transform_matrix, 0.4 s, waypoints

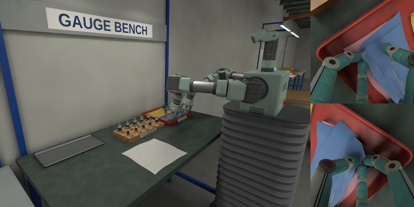R 603 -95 888, 31 0 -95, -95 0 -31, 7, tips 0 -13 146, 9 6 147, -9 5 147. L 597 102 890, 35 0 -94, 94 1 35, 27, tips 0 45 147, 9 -5 147, -9 -5 146. Base. Camera -192 1156 1372, 64 -72 -26, -75 -67 0
right matrix: -0.001 -0.950 0.314 0.603 -1.000 0.001 0.000 -0.095 0.000 -0.314 -0.950 0.888; gripper: 0.007; thumb: 0.000 -0.013 0.146; index: 0.009 0.006 0.147; middle: -0.009 0.005 0.147
left matrix: -0.004 0.938 0.348 0.597 1.000 0.006 -0.005 0.102 -0.006 0.348 -0.938 0.890; gripper: 0.027; thumb: 0.000 0.045 0.147; index: 0.009 -0.005 0.147; middle: -0.009 -0.005 0.146
base: 0.000 0.000 0.000

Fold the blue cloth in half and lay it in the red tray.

right matrix: -0.001 -0.950 0.313 0.603 -1.000 0.001 0.000 -0.095 0.000 -0.313 -0.950 0.888; gripper: 0.017; thumb: 0.000 -0.031 0.146; index: 0.009 0.005 0.146
left thumb: 0.000 0.045 0.146; middle: -0.008 -0.005 0.147
